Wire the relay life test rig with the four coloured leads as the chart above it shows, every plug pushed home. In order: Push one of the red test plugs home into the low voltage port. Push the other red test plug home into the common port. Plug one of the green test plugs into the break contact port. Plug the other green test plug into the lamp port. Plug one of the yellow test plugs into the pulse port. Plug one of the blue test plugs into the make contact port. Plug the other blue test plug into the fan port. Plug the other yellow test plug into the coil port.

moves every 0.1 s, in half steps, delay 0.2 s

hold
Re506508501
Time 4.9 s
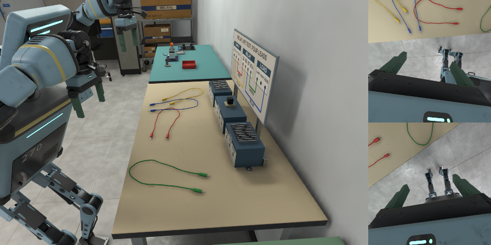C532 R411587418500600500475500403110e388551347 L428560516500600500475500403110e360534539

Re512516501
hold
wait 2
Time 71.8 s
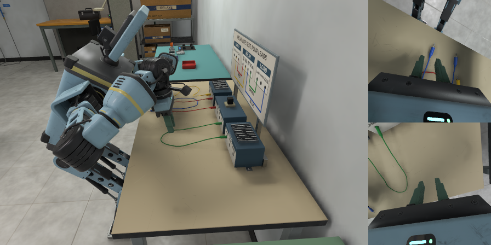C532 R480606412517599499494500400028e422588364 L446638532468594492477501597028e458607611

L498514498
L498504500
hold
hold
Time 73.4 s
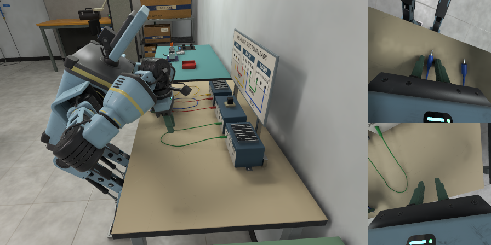C532 R480606412517599499494500400028e422588364 L441653532466594495485500599028e456616611

hold
hold
hold
L500490500
L500476498
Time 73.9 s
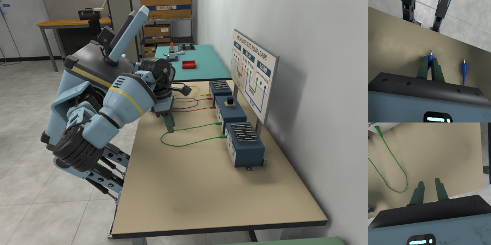C532 R479606412517599499494500400028e422588364 L441653532466594495485500599011e456616611

L503458492500496500500
L508448483500488500500e514464487
L518450462500474500500e519462478
L529458443498460500500
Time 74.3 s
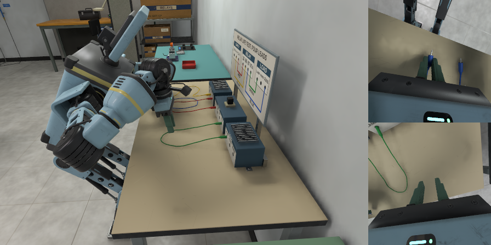C532 R480606412517599499494500400028e422588364 L442647531466594494483500598011e458613610

L543468424498440500500
L556474412500424500500
L567480411500416500500
L574488418498412500500e516476462
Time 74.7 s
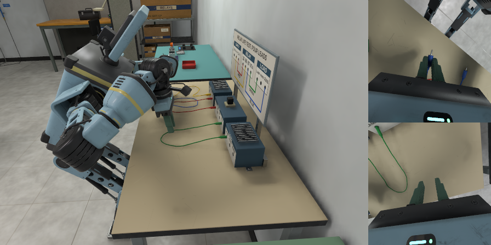C532 R480606412517599499494500400028e422588364 L449638517471594482448500586011e462606603

L581492427498410498500e514474465
L584496435498408498500e512476463
L589498446498406500500
L592498456498404500500
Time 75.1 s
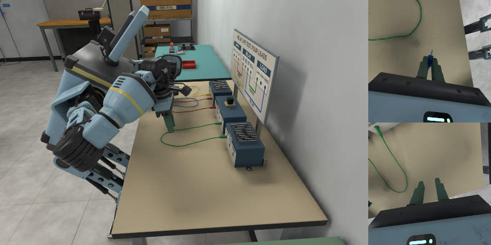C532 R480606412517599499494500400028e422588364 L466636500488594468407500536011e466601594

L590500468500404500500
L591500476500402498500
L588502488500402498500e507474460
L585504498500400498500e505472458
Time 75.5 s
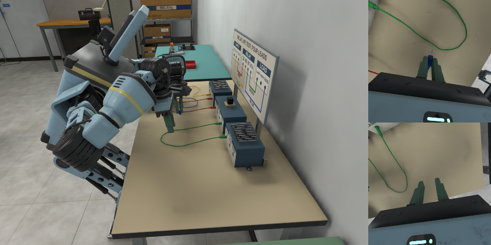C532 R480606412517599499494500400028e422588364 L485635491511594468406499466011e468597585

L582504505500400498500
L577508509500402500500
L572514508500410500500
L568518504500424498500
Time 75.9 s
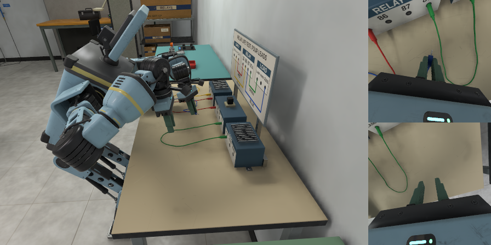C532 R479606412517599499494500400028e422588364 L503636490530594484455500411011e470592575

L563524499500450498500
L555528498500472500500
L540524499500488500500e499506474
L526516501
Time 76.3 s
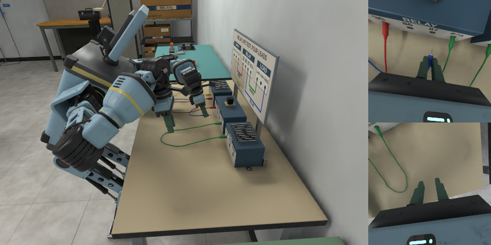C532 R480606412517599499494500400028e422588364 L519641490534594501504499400011e470594561

L512508501
hold
hold
hold
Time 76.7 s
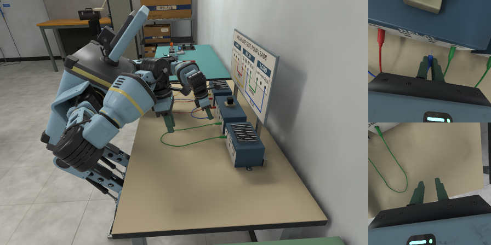C532 R480606412517599499494500400028e422588364 L522643490534594501505499400011e470594559

L506504505502500498500
L509508509502500496500
L513506506
L514502504
L512500501
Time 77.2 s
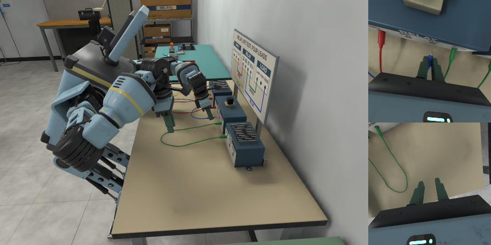C532 R480606412517599499494500400028e422588364 L523644491536593502505500400011e470595559

L510500499
L512500499
L514500502
L516500502
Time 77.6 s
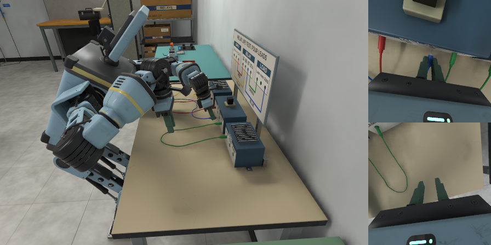C532 R480606412517599499494500400028e422588364 L526644491536593502505500400011e470595558

L520498500
L524500501
L526500501
L526500501
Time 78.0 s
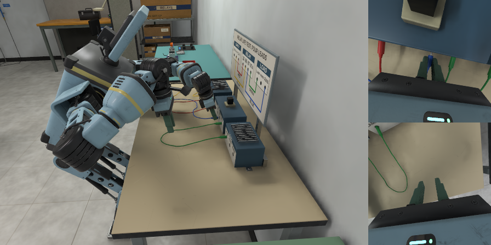C532 R479606412517599499494500400028e422588364 L529644492535594502505501400011e470596556

hold
L510500499498500496500
L502500500498500498500
L498500500
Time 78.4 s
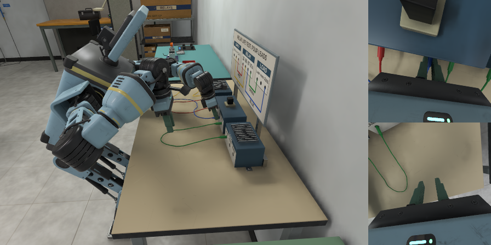C532 R479606412517599499494500400028e422588364 L530644492534594503505501400011e469596554

L496498500
hold
hold
L496498498500500502517
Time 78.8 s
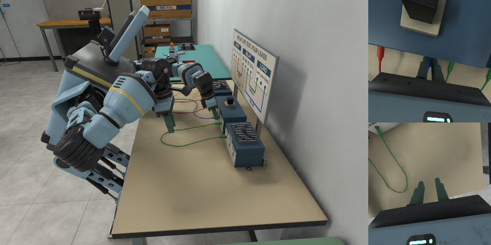C532 R480606412517599499494500400028e422588364 L530644492535594502505500400011e470596556

hold
L496500500
hold
L500498502
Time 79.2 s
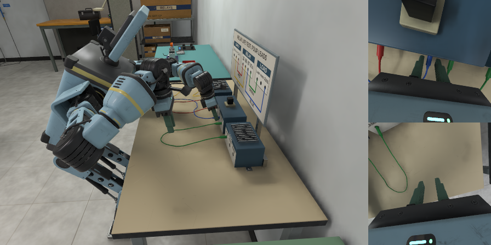C532 R479606412517599499494500400028e422588364 L530644491534594502505500400028e470596556

L494488499
L486478500500502500500
L473468507500504500500
L462460516500510500500e501470544
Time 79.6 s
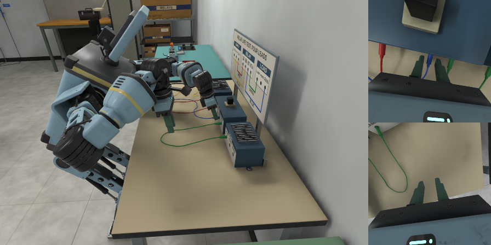C532 R480606412517599499494500400028e422588364 L528642491534594502504500400028e470595557

L451464527500526500500
L440476535500546500500
L432488533500568500500
L424494528502584500500
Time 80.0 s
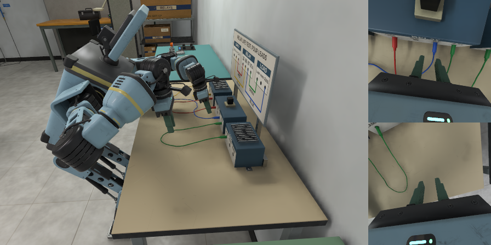C532 R479606412517599499494500400028e422588364 L519635496534594497490500400028e470590566

L419498523502592502500e487510583
L415502521500594502500
L413502524500594502500
L410504530500594502500
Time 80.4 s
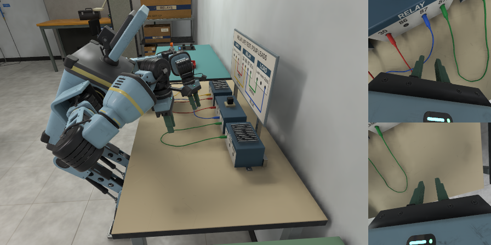C532 R480606412517599499494500400028e422588364 L503634502526594478433501425028e468592586

L407504538500594502500
L404504543500590500500e475516558
L405502554500588500500
L406502564502588502500
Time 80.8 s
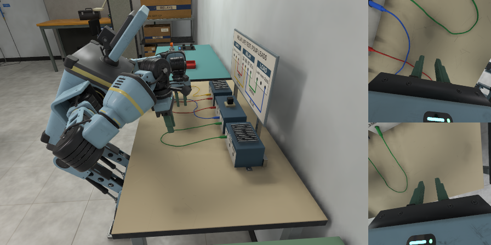C532 R480606412517599499494500400028e422588364 L483634509506594466401501485028e464598600

L411504572502582502500
L412504581502580502500
L415504589502578502500
L421506596500572502500e449508563
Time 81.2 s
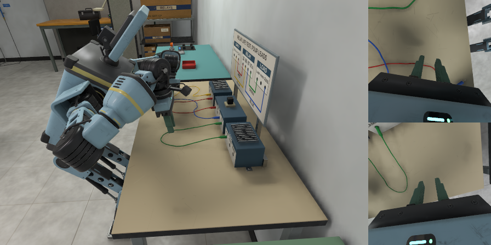C532 R480606412517599499494500400028e422588364 L463635524485594470411501546028e457601612

L429510597500562502500
L435512591502550502500
L447518576502534502500
L461522556500518502500
